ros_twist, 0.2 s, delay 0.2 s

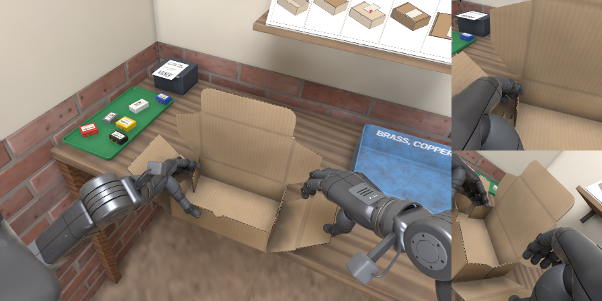R 515 -216 157, 29 25 -93, 59 71 37, 53, tips 15 15 124, 21 83 125, 4 83 125, -13 84 122, -27 87 109. L 544 46 63, 38 -62 -69, -89 -46 -7, 96, tips 15 18 120, 22 -111 122, 3 -113 122, -12 -113 118, -28 -110 98. Base. Camera 124 -168 614, 69 24 -68, 37 -93 4

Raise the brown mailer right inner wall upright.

right_twist: {linear: {x: 0.073, y: -0.172, z: -0.062}, angular: {x: 0.04, y: -0.50, z: -0.32}}
right_gripper: {position: 0.043}
right_thumb: {thumb_x: 0.000, thumb_y: -0.008, thumb_z: 0.000}
right_index: {index_x: 0.000, index_y: -0.010, index_z: 0.000}
right_middle: {middle_x: 0.000, middle_y: -0.010, middle_z: 0.000}
right_ring: {ring_x: 0.000, ring_y: -0.018, ring_z: 0.000}
right_little: {little_x: -0.002, little_y: -0.003, little_z: 0.001}
left_twist: {linear: {x: 0.000, y: 0.000, z: 0.000}, angular: {x: 0.00, y: 0.00, z: 0.00}}
left_gripper: {position: 0.096}
left_thumb: {thumb_x: 0.000, thumb_y: 0.000, thumb_z: 0.000}
left_index: {index_x: 0.000, index_y: -0.004, index_z: -0.006}
left_middle: {middle_x: 0.005, middle_y: 0.000, middle_z: 0.000}
left_ring: {ring_x: 0.000, ring_y: 0.000, ring_z: 0.000}
left_little: {little_x: 0.000, little_y: 0.000, little_z: 0.000}
cmd_vel: {linear: {x: 0.000, y: 0.000}, angular: {z: 0.00}}
